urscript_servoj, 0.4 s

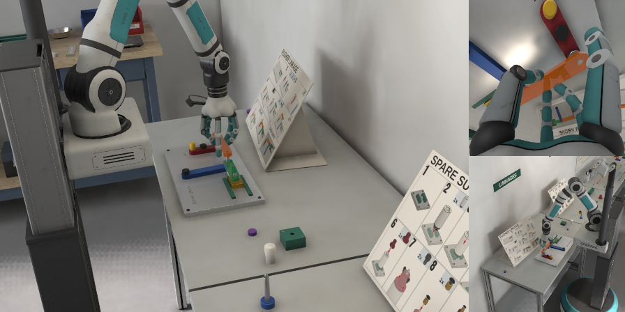R joints -32 26 126 1 27 33, 411 221 74, 0 1 -100, 100 -3 0, 26, tips 0 -22 146, 90 -29 145, 12 17 146, -12 17 146, -89 -29 145. Torso joints 749. Base. Camera 48 -1421 803, 21 88 -42, 96 -27 -7
servoj([-0.5561, 0.4539, 2.2053, 0.0118, 0.4773, 0.5731])
rq_move(212)
set_thumb([0.000, -0.022, 0.146])
set_index([0.090, -0.029, 0.145])
set_middle([0.012, 0.017, 0.146])
set_ring([-0.012, 0.017, 0.146])
set_little([-0.089, -0.029, 0.145])
set_torso([0.749])
set_base([0.000, 0.000, 0.0000])

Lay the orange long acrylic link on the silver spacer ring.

servoj([-0.5579, 0.5045, 2.1983, 0.0119, 0.4317, 0.5745])
rq_move(236)
set_thumb([0.000, -0.008, 0.140])
set_middle([0.009, 0.008, 0.142])
set_ring([-0.009, 0.006, 0.141])
set_base([0.000, 0.000, -0.0001])
